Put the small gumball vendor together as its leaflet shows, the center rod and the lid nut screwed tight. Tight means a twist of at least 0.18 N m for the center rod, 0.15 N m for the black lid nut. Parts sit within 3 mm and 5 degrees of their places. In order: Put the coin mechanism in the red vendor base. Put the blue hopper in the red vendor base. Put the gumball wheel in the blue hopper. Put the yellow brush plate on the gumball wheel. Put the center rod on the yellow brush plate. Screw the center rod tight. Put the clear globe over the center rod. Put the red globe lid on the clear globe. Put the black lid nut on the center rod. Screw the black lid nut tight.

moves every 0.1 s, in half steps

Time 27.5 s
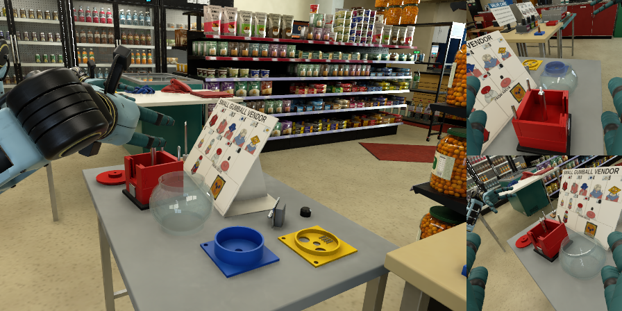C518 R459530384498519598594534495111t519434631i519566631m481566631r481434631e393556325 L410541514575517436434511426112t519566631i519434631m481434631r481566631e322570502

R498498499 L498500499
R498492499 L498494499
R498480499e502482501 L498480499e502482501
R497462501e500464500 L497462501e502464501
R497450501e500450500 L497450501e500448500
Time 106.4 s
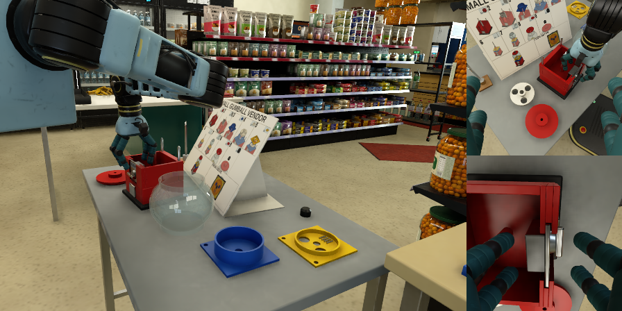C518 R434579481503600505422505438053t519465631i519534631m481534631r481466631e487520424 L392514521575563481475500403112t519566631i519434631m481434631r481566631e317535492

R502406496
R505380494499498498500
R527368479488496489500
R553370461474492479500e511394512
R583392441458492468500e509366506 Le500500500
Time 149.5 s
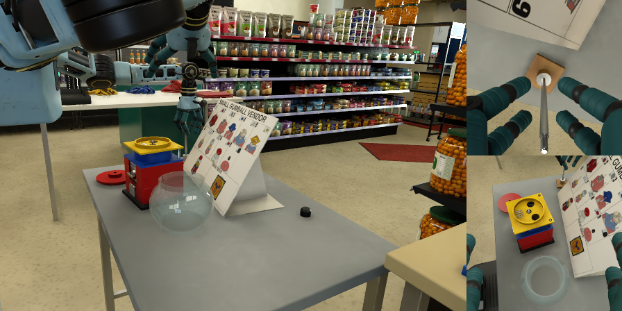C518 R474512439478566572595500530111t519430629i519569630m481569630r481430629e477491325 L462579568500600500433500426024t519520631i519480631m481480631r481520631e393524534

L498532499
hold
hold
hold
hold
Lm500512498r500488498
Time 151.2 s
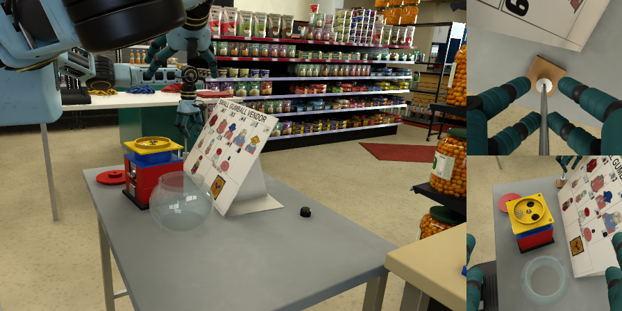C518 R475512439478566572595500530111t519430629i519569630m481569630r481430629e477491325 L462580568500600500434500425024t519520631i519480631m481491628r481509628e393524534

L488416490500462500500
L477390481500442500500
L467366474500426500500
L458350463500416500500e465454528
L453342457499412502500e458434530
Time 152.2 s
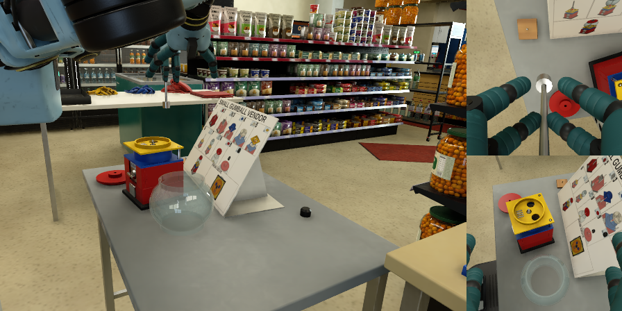C518 R474512439478566572595500530111t519430629i519569630m481569630r481430629e477491325 L447525552501600501536501407024t519520631i519480631m481491628r481509628e378503543

L451368427497398500500e464398500
L452378425497396500500e467398494
L456386424497394500500e472404487
L460400422496394502500e475412483
L464412420496394502500e479422481
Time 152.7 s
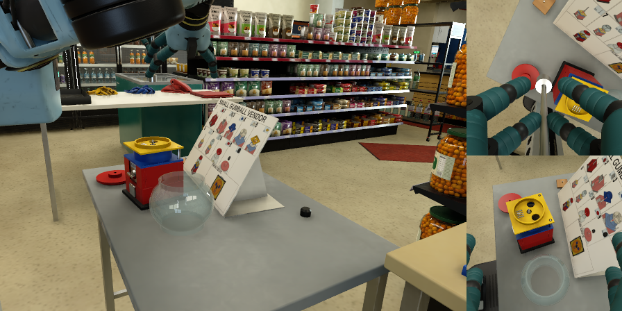C518 R474512439478566572595500530111t519430629i519569630m481569630r481430629e477491325 L439502537501600501589500455024t519520631i519480631m481491628r481509628e371483542

L467426420497394500500e485434480
L473440419499394502500e489444481
L477456417499394502500e491448480
L483470417499394502500e495454481
L488486416497394500500e498462483
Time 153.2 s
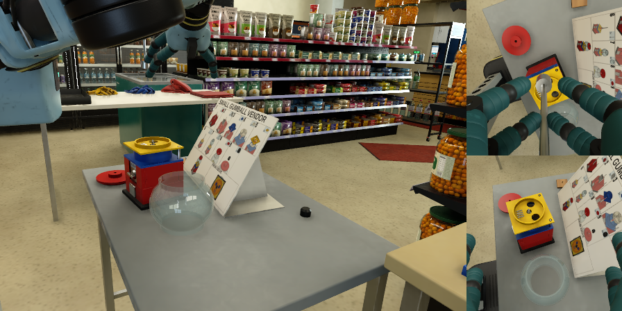C518 R474512439478566572595500530111t519430629i519569630m481569630r481430629e477491325 L434492521500600501596499527024t519520631i519480631m481491628r481509628e368471538

L493500417497394500500e501470486
L497518415497394500500e504474488
L501534416497394500500
L508552417498394499500
L511572419498394499500
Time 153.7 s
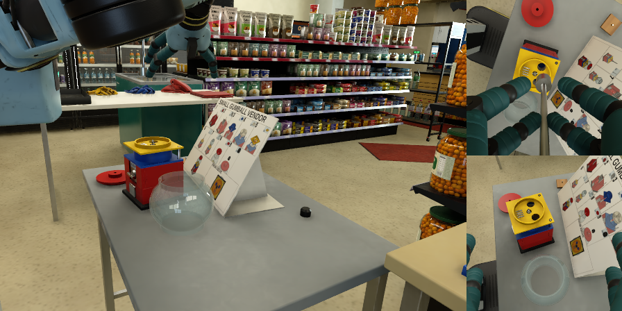C518 R474512439478566572595500530111t519430629i519569630m481569630r481430629e477491325 L435498504500600501553499585024t519520631i519480631m481491628r481509628e369466536

L517592421498394499500
L520612424498396499500
L523630431497398497500
L522642441497402497500
L518636455497416497500
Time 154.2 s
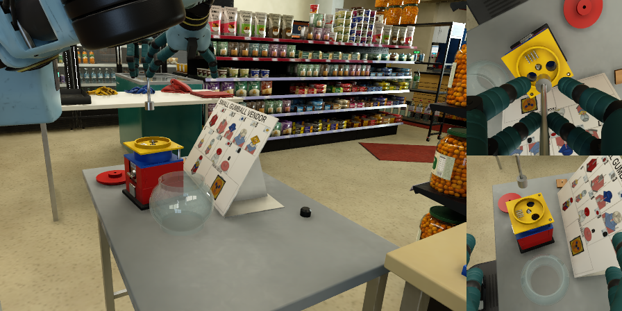C518 R475512439478566572595500530111t519430629i519569630m481569630r481430629e477491325 L439523490499600501484499599024t519520631i519480631m481491628r481509628e377465534

L512620469497432497500
L507594482497452497500
L500570490497466497500
L498544496498480499500
hold
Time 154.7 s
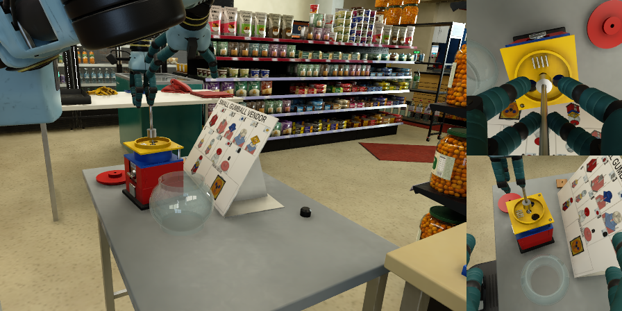C518 R474512439478566572595500530111t519430629i519569630m481569630r481430629e477491325 L441540487500600500456500590024t519520631i519480631m481491628r481509628e383467535

L498506499
hold
hold
L503498500
L506498499
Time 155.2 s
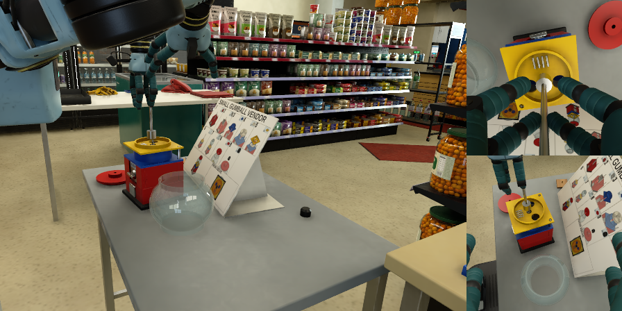C518 R474512439478566572595500530111t519430629i519569630m481569630r481430629e477491325 L441540487500600500455500590024t519520631i519480631m481491628r481509628e384467535

hold
hold
hold
hold
hold
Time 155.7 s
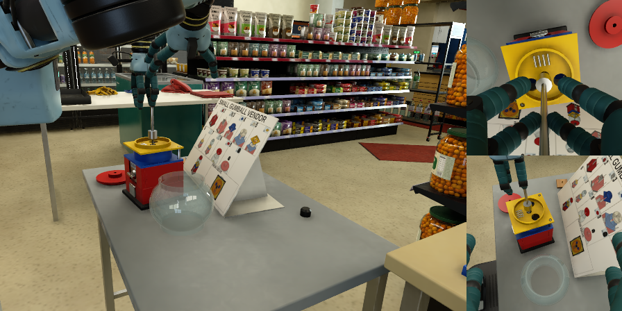C518 R474512439478566572595500530111t519430629i519569630m481569630r481430629e477491325 L442540487500600500456500590024t519520631i519480631m481491628r481509628e385467534

hold
L497500500
hold
L496500502
hold
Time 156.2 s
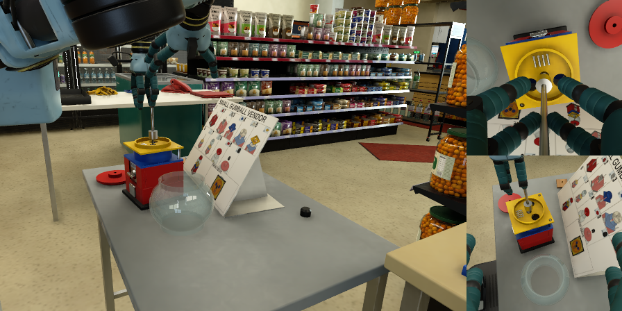C518 R475512439478566572595500530111t519430629i519569630m481569630r481430629e477491325 L442540487500600500456500590024t519520631i519480631m481491628r481509628e384467535

L497498500
hold
hold
L498500499
L497504497
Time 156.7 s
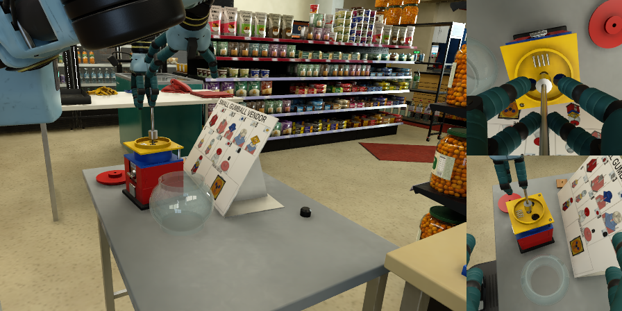C518 R475512439478566572595500530111t519430629i519569630m481569630r481430629e477491325 L442540487500600500456500590024t519520631i519480631m481491628r481509628e384467535

L497508497
L496510499
L496512499e503498497
L497512500
L497514500
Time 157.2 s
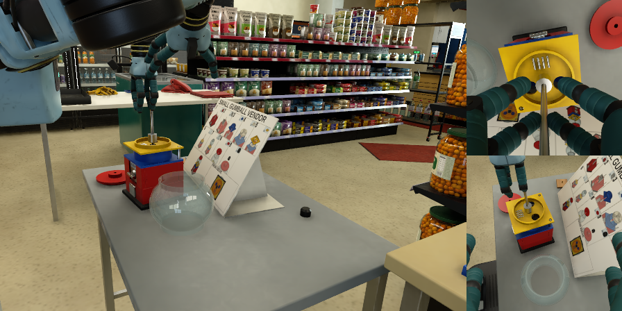C518 R474512439478566572595500530111t519430629i519569630m481569630r481430629e477491325 L441543487500600500456500590024t519520631i519480631m481491628r481509628e385468534

L498512499
L498514499
L497512500
L497510500
L497498500
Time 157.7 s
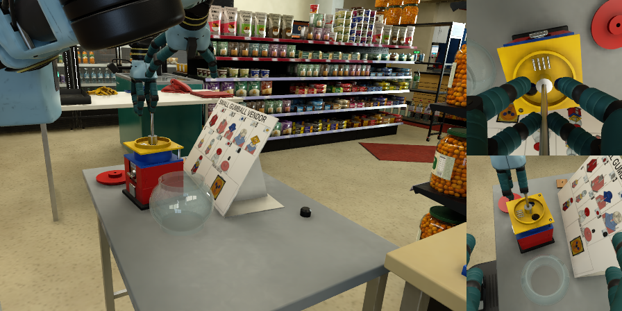C518 R474512439478566572595500530111t519430629i519569630m481569630r481430629e477491325 L441544487500600500456500590024t519520631i519480631m481491627r481509628e386468534

hold
hold
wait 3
L500500500m500508496r500492496
L502500501m500501500r500499500
L503498503t500502500i500498500m500498500r500502500
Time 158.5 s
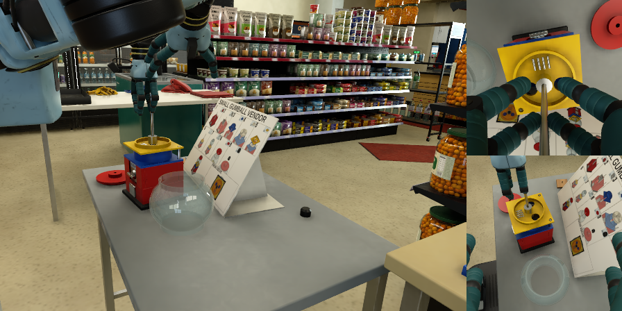C518 R474512439478566572595500530111t519430629i519569630m481569630r481430629e477491325 L442544487500600500456500590024t519520631i519480631m481490628r481510628e386468534

L508498506m500497500r500502500
L517498511r500502500
L523498516500498500500m500497500r500503500
L529496518m500494502r500506502
L529496518m500492502r500507502
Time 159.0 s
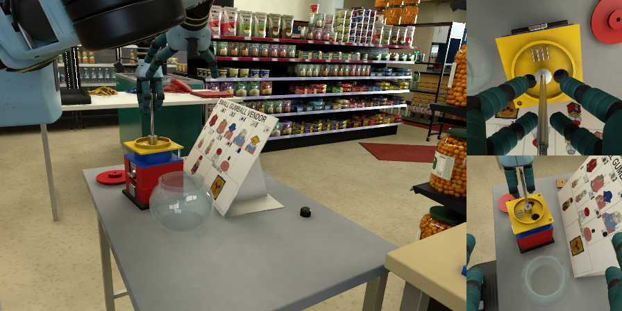C518 R475512439478566572595500530111t519430629i519569630m481569630r481430629e477491325 L445544489499600500455500589027t519522631i519478631m481486628r481514628e387468534

L526496516501498498500m500493502r500507502
L518496512m500495502r500505502
L509496508
Lm500498501r500502501
hold
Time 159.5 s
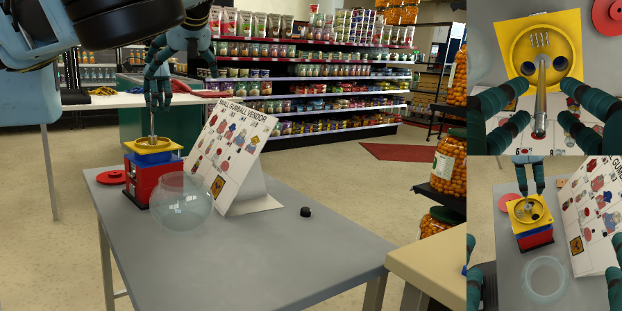C518 R474512439478566572595500530111t519430629i519569630m481569630r481430629e477491325 L449543491500600500454500589027t519522631i519478631m481478631r481521631e389469534

Lr500501500
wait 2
L500500500t500495500i500505500m500505500r500495500
hold
Lt500495500r500495500
L498500499t500495500i500505500m500505500r500495500
Lt500495500i500505500m500505500r500495500
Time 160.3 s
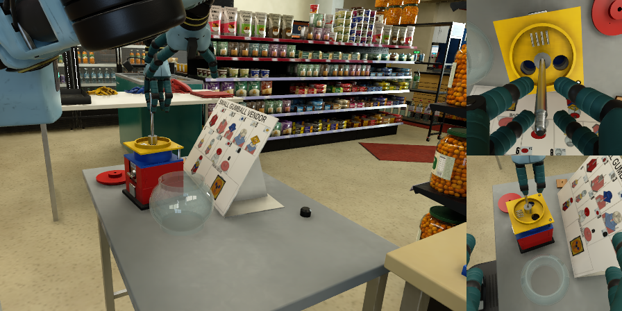C518 R475512439478566572595500530111t519430629i519569630m481569630r481430629e477491325 L450543492500600500454500589016t519516631i519483631m481483631r481517631e389469534

L498500499500502500500t500495500i500505500r500495500
Lt500495500i500505500m500505500r500495500
Lt500495500i500505500m500505500r500495500
L497498500500502500500t500495500i500499500m500505500r500495500
L497498500500504500500t500499500i500499500m500505500r500495500
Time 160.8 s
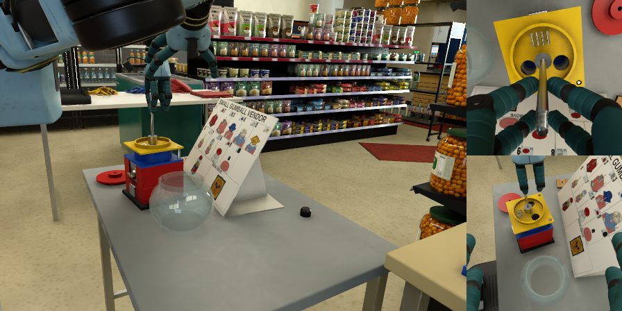C518 R475512439478566572595500530111t519430629i519569630m481569630r481430629e477491325 L450543491500600500455500589005t519509631i519488632m481491631r481509631e389469534

Lt500501499m500505500r500495500
L498500499500504500500t500494498i500509497m500506497r500493497
L498500499500506500500t500483492i500526487m500522487r500478487
L498500499500508500500t500474484i500538474m500534474r500466473
L497500497498510499500t500472481i500540469m500536469r500463469
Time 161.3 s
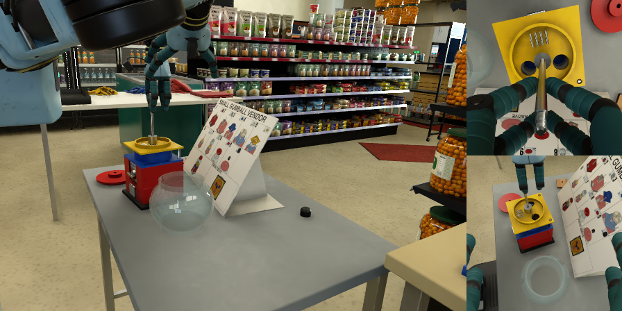C518 R475512439478566572595500530111t519430629i519569630m481569630r481430629e477491325 L450543491500600500458500591001t518506630i519489631m481495630r481505630e389469534

L498498496498518499500t500473482i500540469m500536470
L499498489500556500500
L499498482500602500500
L497498475500636500500e518512499
L493498474500652500500e516512500
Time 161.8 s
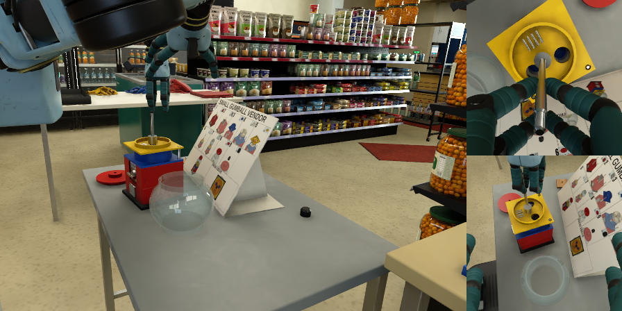C518 R475512439478566572595500530111t519430629i519569630m481569630r481430629e477491325 L451543489500600500503500600000t518506630i519489631m481495630r481504630e391471534

L486498476500656500500
L480498476500658500500
L475498483500658500500
L472498487500658500500e495518509
L468498495500658500500e490518510
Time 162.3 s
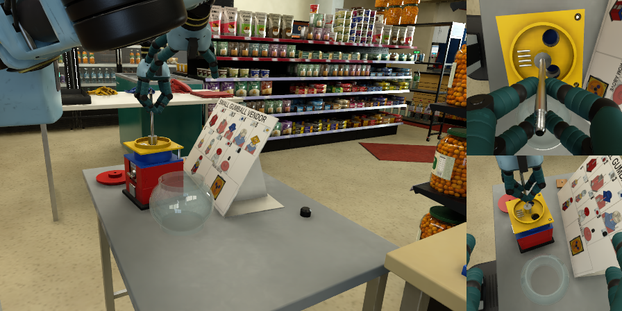C518 R475512439478566572595500530111t519430629i519569630m481569630r481430629e477491325 L448543484500600500590500543000t518506630i519489631m481495630r481504630e392474535

L467498499500658500500e483514512
L467498506500658500500
L470498512500658500500
L472500519500658500500
L478500524500658500500
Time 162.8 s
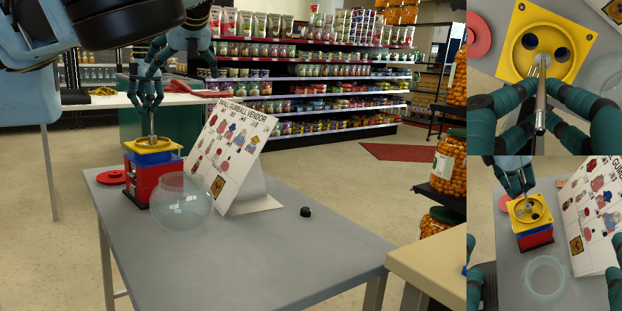C518 R475512438478566572595500530111t519430629i519569630m481569630r481430629e477491325 L443543485500600500579500438000t518506630i519489631m481495630r481504630e388478538

L483500527501658498500e474520513
L488498531501658498500e474514510
L494498533501658498500
L501498534500656500500
L508498532500656500500
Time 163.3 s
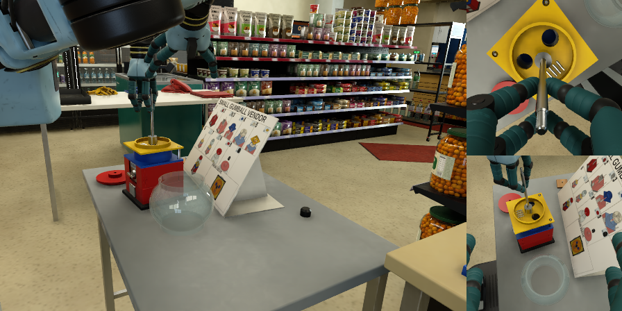C518 R474512439478566572595500530111t519430629i519569630m481569630r481430629e477491325 L440543490500600500479500402000t518506630i519490631m481495630r481504630e383482540

L513498528500656500500e497512503
L520498524501658498500e504508501
L524498515501658498500t501478485i500532474e511506499
L527498504501658498500e517508498
L527498496501650498500e521506496
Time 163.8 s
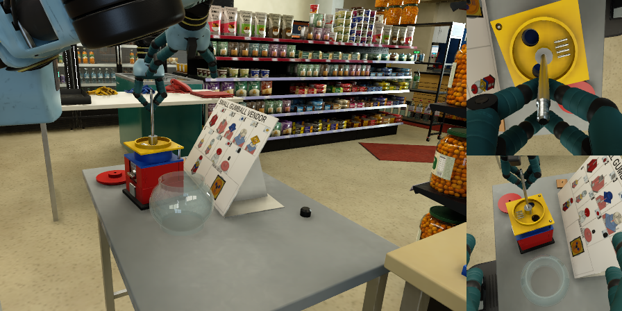C518 R474512440478566571595500530111t519430629i519569630m481569630r481430629e477491325 L444544495500600500403500474000t518503629i519495628m481495630r481504630e384485541

L519498492500608500500
L508500491500560500500t500477484
hold
L498498490
hold
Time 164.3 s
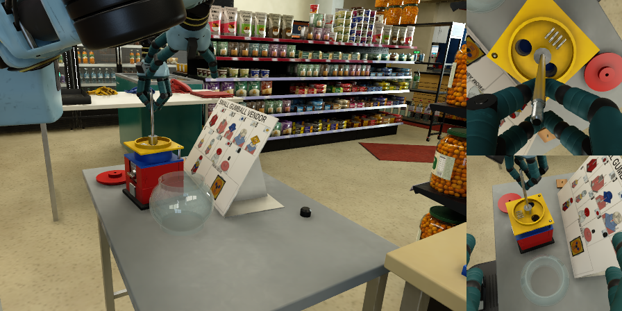C518 R474512439478566571595500530111t519430629i519569630m481569630r481430629e477491325 L446544495500600500402500521000t518504629i519495629m481495630r481504630e385485541

hold
L498498496
hold
hold
hold
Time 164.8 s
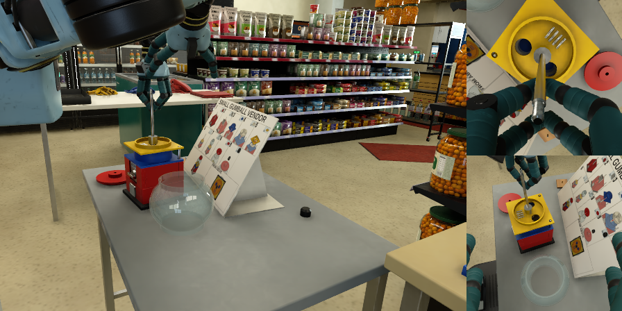C518 R474512439478566571595500530111t519430629i519569630m481569630r481430629e477491325 L446544496500600500402500521000t518504629i519495629m481495630r481504630e385485541

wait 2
Lt501480486i500530477m500531475r500468474
Lt501494495i500513490m500514489r500485489
Lt501512501i500492500m500492499r500509499
Lt500518503i500483503m500483502r500518502
Lt500516503i500481504m500483503
Lt500509501i500484503m500488502
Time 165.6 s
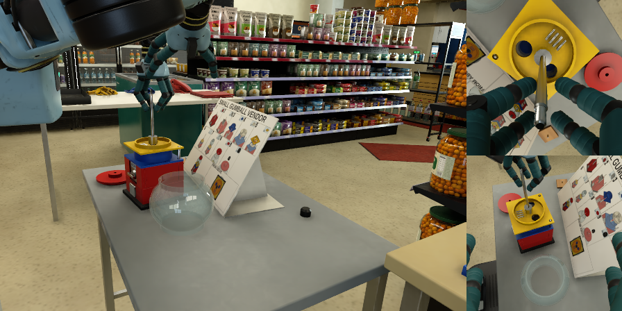C518 R474512439478566572595500530111t519430629i519569630m481569630r481430629e477491325 L446543495500600500402500521021t519520631i519482631m481483630r481517631e385485541

Lt500502500i500495501m500495501r500505501
Li500501500m500499500r500501500
Lt500499500
Lm500501500
Lt500499500r500499500
Lm500501500
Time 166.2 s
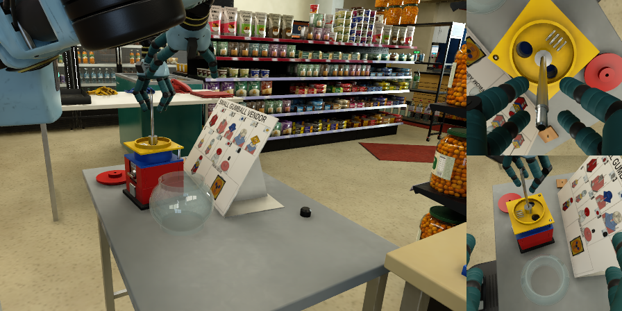C518 R474512439478566572595500530111t519430629i519569630m481569630r481430629e477491325 L446543495500600500402500521026t519521631i519479631m481479631r481521631e385485541

Lt500499500i500501500m500501500r500499500
Lm500501500r500499500
L496500499500492500500t500496500i500505500m500504500r500496500
L488500498500454500500t500493498i500512496m500511497r500488496
L478500495500410500500t500497500i500503500m500503500r500497500
L473500491500374500500t500492497i500514495m500513495r500486495
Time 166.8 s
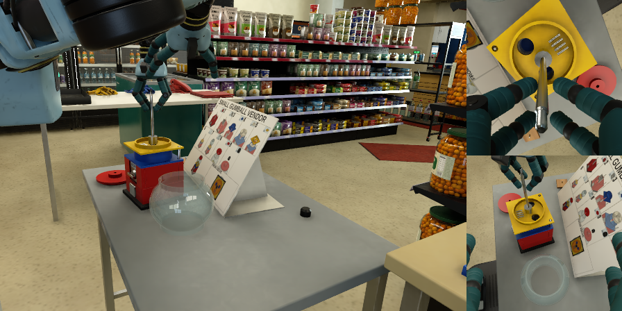C518 R475512439478566572595500530111t519430629i519569630m481569630r481430629e477491325 L445543494500600500400500492013t519515630i519486630m481486630r481514630e384485541

L470500489500360500500t500502501i500498501m500498501r500502501e487490500
L474500484500354500500t500502501i500496501r500504501e490486500
L475498480500354500500i500494502e494484498
L482498475500352500500i500497501e504486495
L489498473500352500500r500502501e512488494
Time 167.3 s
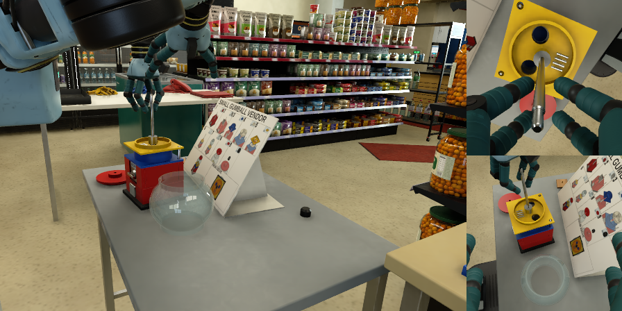C518 R474512439478566572595500530111t519430629i519569630m481569630r481430629e477491325 L440543491500600500455500411017t519516631i519483631m481484631r481516630e383483541

L494500472500352500500e516484493
L500500472500352500500e520480491
L504500473500352500500e524480489
L510498475500352500500e526478487
L514498480500352500500
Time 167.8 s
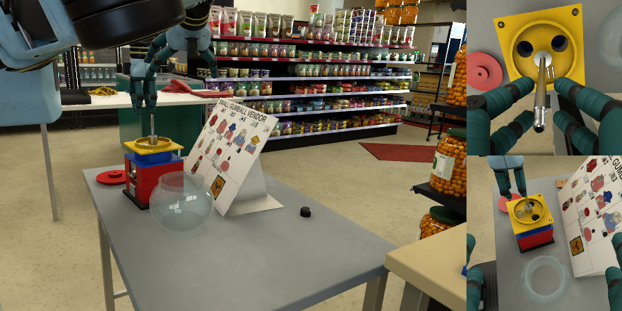C518 R474512439478566572595500530111t519430629i519569630m481569630r481430629e477491325 L441543485499600500554500416017t519516631i519483631m481484631r481517631e387479539

L517498483500352500500
L520500488500352500500
L522500492501352498500e521480486
L523500498501352498500e520480485
L523498500501352498500e516480487
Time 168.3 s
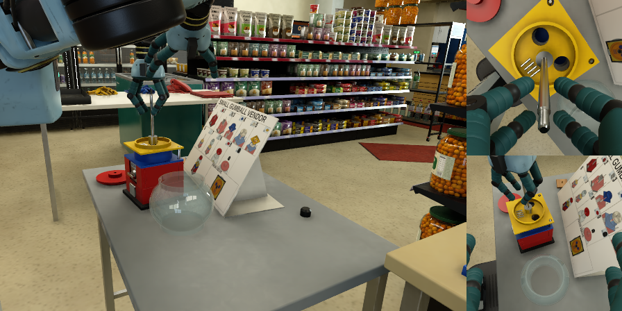C518 R475512439478566572595500530111t519430629i519569630m481569630r481430629e477491325 L446544483500600500600500505017t519516631i519483631m481484631r481517631e391476536

L521498506500352500500e510480488
L520498511500352500500e506480489
L517500517500354500500e502482491
L512500520500354500500e498484493
L510500523501354498500e494484495
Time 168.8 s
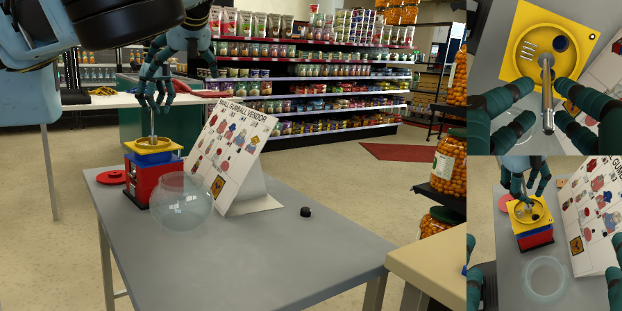C518 R475512439478566572595500530111t519430629i519569630m481569630r481430629e477491325 L450544486499600500546501589017t519516631i519483631m481484631r481517631e393472534

L504498524501352498500e490484497
L498498524501352498500e487484497
L492498522500360500500e484484497
L492500517500398500500
hold
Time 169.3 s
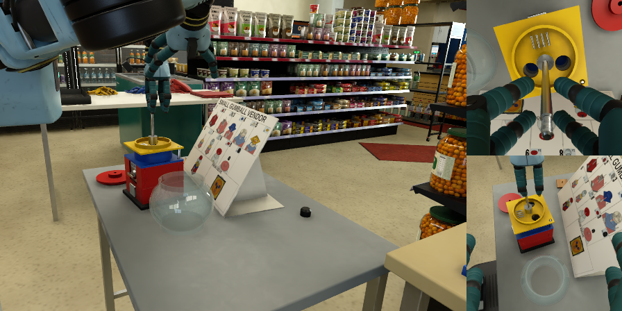C518 R474512439478566572595500530111t519430629i519569630m481569630r481430629e477491325 L450543490500600500457500590017t519516631i519483631m481484631r481517631e390468533

hold
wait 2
L498498499500500500500
hold
L497498500t500496500i500505500m500504500r500495500
L497500503
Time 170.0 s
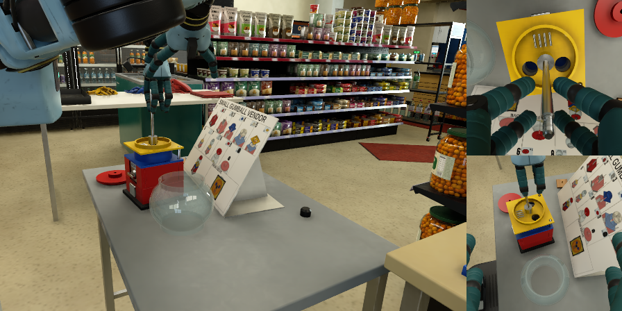C518 R475512439478566572595500530111t519430629i519569630m481569630r481430629e477491325 L450543490500600500453500588013t519514631i519485631m481485631r481515631e389468533

Lt500495500i500505500r500495500
L497500503500502500500t500495500i500505500m500504500r500495500
Lt500495500i500505500m500504500r500495500
L499500502500502500500t500501500i500505500m500504500r500495500
L498500499500502500500i500500499m500504501r500495500
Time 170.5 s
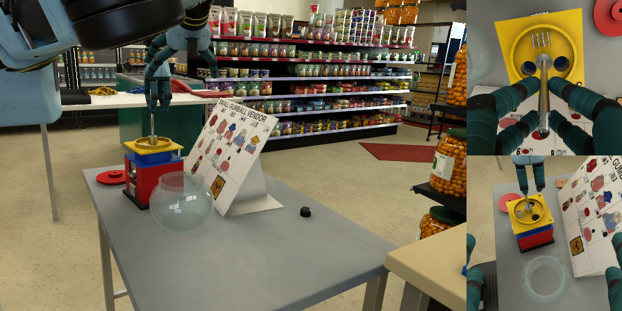C518 R474512439478566572595500530111t519430629i519569630m481569630r481430629e477491325 L450543491500600500454500589006t519511631i519489632m481491631r481508631e389468533

L498500499500504500500i500500499m500504501r500496500
Lm500504500
L497498500500506500500t500489495i500518492m500515492r500484491
L498498499500510500500t500478489i500533480m500529480r500470479
L498498499500514500500t500472483i500541468m500538468r500461467
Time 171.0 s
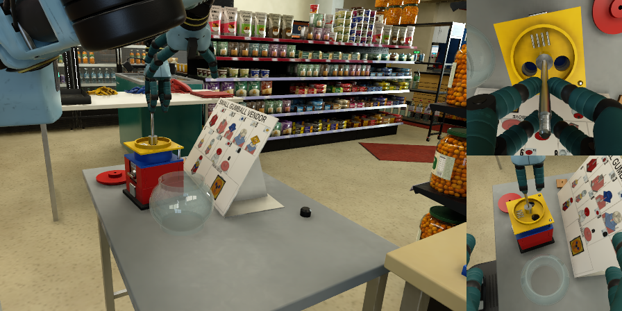C518 R475512439478566572595500530111t519430629i519569630m481569630r481430629e477491325 L450544491500600500458500591002t519509630i519491631m481495630r481504630e389469533

L499498494500538500500m500536469r500463468
L502498488500580500500m500536469
L502498481500618500500
L498498477500642500500e516514503
L493498477498650499500e512514502
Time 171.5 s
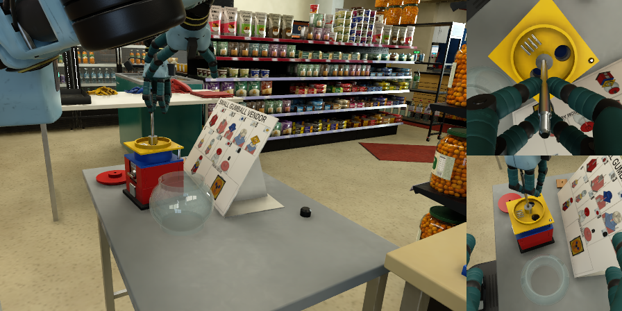C518 R475512439478566572595500530111t519430629i519569630m481569630r481430629e477491325 L450544488500600500522500597001t519509630i519492631m481495630r481504630e392471534

L488498477498652499500
L482498481500652500500
L480498484500654500500
L476498488500654500500e495518509
L472498493500654500500e488516511
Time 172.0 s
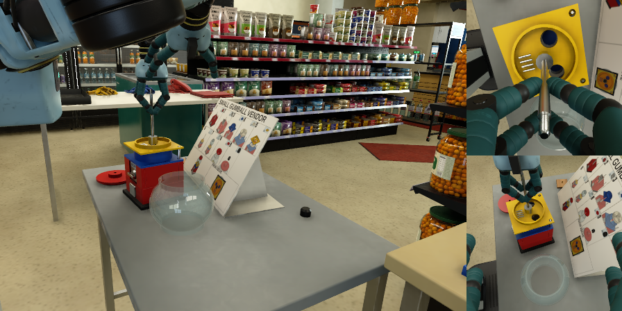C518 R475512439478566572595500530111t519430629i519569630m481569630r481430629e477491325 L447544484500600500596500526001t519509630i519492631m481495630r481504630e392474535

L473498499500652500500e484516513
L472498503500652500500e482518513
L475498508500652500500e479518514
L476498514500654500500
L481498518500654500500
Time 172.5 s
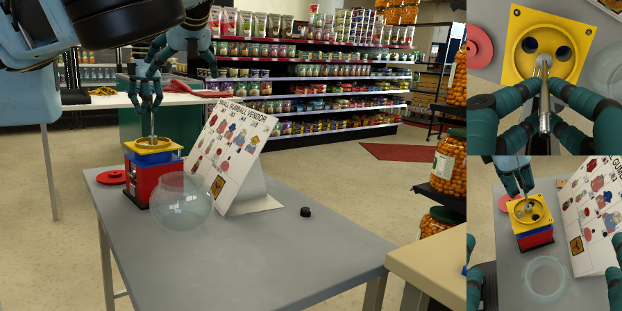C518 R475512439478566572595500530111t519430629i519569630m481569630r481430629e477491325 L442544486500600500569500428001t519509630i519492631m481495630r481504630e388478538

L484498520500654500500
L488498524500652500500e478518511
L494498526500652500500e480516509
L500498526500652500500e488514506
L506498525500654500500e491514505
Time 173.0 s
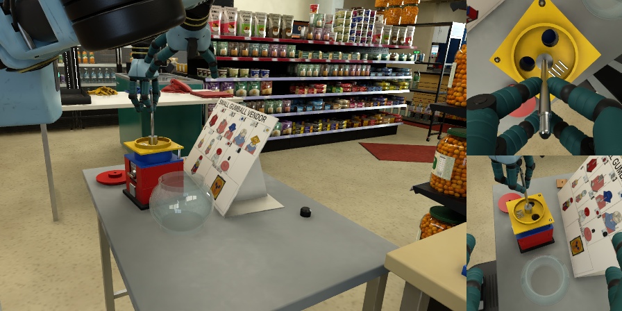C518 R475512439478566572595500530111t519430629i519569630m481569630r481430629e477491325 L441544490500600500469500405001t519509630i519492630m481495630r481504630e384482540

L511498522500654500500e495514506
L515498520500654500500e503512503
L519498515500652500500e510510500
L520498511498652499500e515510497
L522498505498652499500e518508497
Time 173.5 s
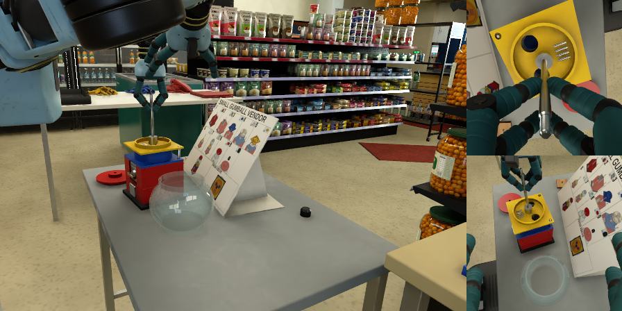C518 R475512439478566572595500530111t519430629i519569630m481569630r481430629e477491325 L445544494500600500402500482001t519509630i519492630m481495630r481504630e384485541

L523498498498654499500e521508496
L518498494500628500500e521504496
L509498495500582500500
hold
hold
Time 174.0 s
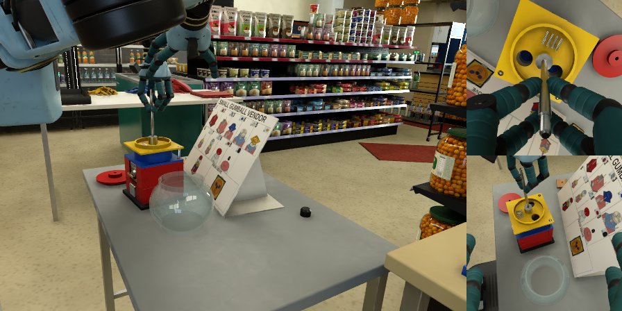C518 R475512439478566572595500530111t519430629i519569630m481569630r481430629e477491325 L448544493499600500412500548001t519509630i519492631m481495630r481504630e388486540

hold
hold
L489498504500452500500t499480489i501532478m500529479r500470478
L482498506500404500500t500493497i500512494m500511494r500489494
L475498505500364500500t500501500i500499500m500499500r500501500
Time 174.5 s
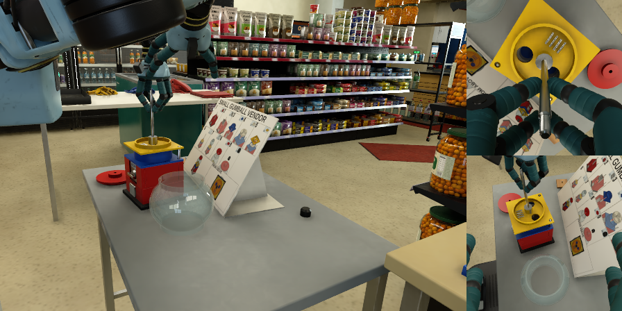C518 R475512439478566572595500530111t519430629i519569630m481569630r481430629e477491325 L447544493500600500402500520003t519509630i519491631m481494630r481505631e387486540

L473498501500350500500t501503500i500497500m500497500r500503500e480490502
L473500496500346500500t500505500i500496500m500496500r500505500e484490500
L475500490500344500500t500507500i500494500m500492500r500509500e488486498
L477500484500344500500t500506501i500495500e494488498
L482498478500344500500t500502501i500497500m500494500r500506500e500486497
